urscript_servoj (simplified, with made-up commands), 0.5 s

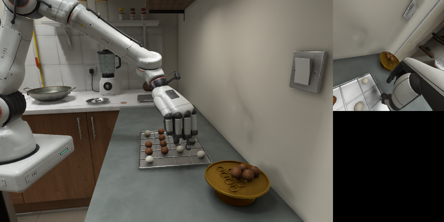R joints -17 18 107 -64 52 82, 668 70 92, 6 1 -100, 71 -70 4, 22, tips 21 36 176, 22 97 178, 9 62 105, -14 57 94, -31 56 84. Torso joints 533. Base. Camera 727 -586 397, -16 94 -29, 99 16 -2
servoj([-0.2936, 0.3074, 1.8680, -1.1113, 0.9016, 1.4335])
rq_move(214)
set_thumb([0.021, 0.036, 0.176])
set_index([0.022, 0.097, 0.178])
set_middle([0.009, 0.062, 0.105])
set_ring([-0.014, 0.057, 0.094])
set_little([-0.031, 0.056, 0.084])
set_torso([0.533])
set_base([0.000, 0.000, 0.0000])

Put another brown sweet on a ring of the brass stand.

servoj([-0.4453, 0.2103, 2.0435, -1.1121, 0.8872, 1.4764])
set_thumb([0.021, 0.036, 0.177])
set_index([0.021, 0.097, 0.178])
set_middle([0.009, 0.062, 0.106])
set_little([-0.030, 0.056, 0.084])
